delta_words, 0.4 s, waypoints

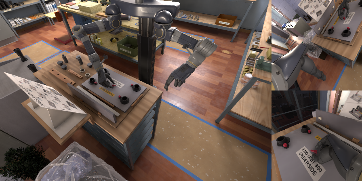R -203 702 689, 61 79 -7, -12 0 -99, 15, tips 15 26 124, 15 68 126, 7 43 74, -10 40 66, -21 39 60. L 203 537 518, 0 100 0, 92 0 40, 96, tips 15 12 123, 23 -106 124, 6 -106 125, -10 -40 66, -22 -39 60. Base. Camera 1605, -3 75 67, 100 4 0

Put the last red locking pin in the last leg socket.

R down 2 close 8t500505500i501493500m500500500r500500500l500500500 L right 0t500500500i500500500r500500500l501501500 B500500500
